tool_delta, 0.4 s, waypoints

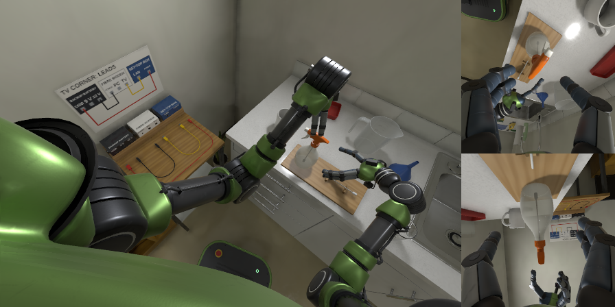R 399 642 354, -66 50 56, -65 0 -76, 124, tips 0 -71 145, 12 70 146, -12 70 146. L 298 504 430, 25 97 -7, 29 0 96, 71, tips 0 45 145, 12 -44 147, -12 -44 147. Base. Camera 773, 0 85 52, 100 0 0

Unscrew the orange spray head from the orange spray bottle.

R502496556500500500464t500515502i500488503m500488503 L499499558500500500484t500486499i500511499m500511499 B500499500
